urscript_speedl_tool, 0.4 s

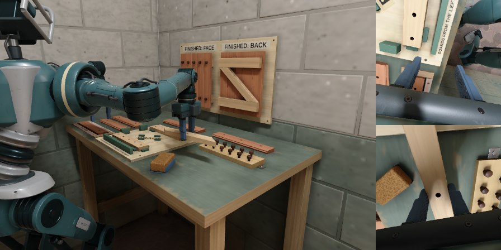R -4 271 883, 1 100 -1, 64 0 77, 35. L -382 245 1063, 0 100 1, -76 0 -65, 61. Base. Camera 361, 0 26 97, 100 1 0

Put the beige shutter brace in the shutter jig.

speedl(in_tool([0.223, 0.038, -0.001, 0.01, 0.01, -0.46]), a=5) # right
rq_move(255) # right
speedl(in_tool([0.000, 0.000, 0.000, 0.00, 0.00, 0.00]), a=5) # left
rq_move(114) # left
set_base([0.000, 0.000, 0.000])
